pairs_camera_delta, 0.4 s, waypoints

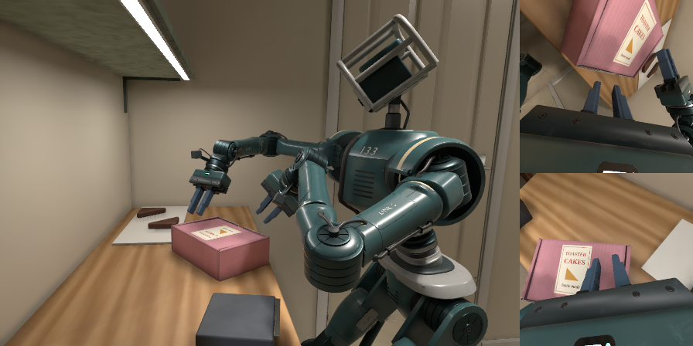R -179 104 941, -35 83 -44, -86 -10 51, 22. L 13 110 893, -50 64 58, -63 -73 26, 22. Base. Camera 1224, 2 -99 -16

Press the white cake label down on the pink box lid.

R: position x=-14 y=+32 z=-9 rotation rx=-0.1 ry=+0.1 rz=+0.2 grip=-22 | L: position x=+11 y=+62 z=+19 rotation rx=-1.5 ry=+1.5 rz=+1.4 grip=-21 | base forward=+0 left=+0 turn_left=+0.0
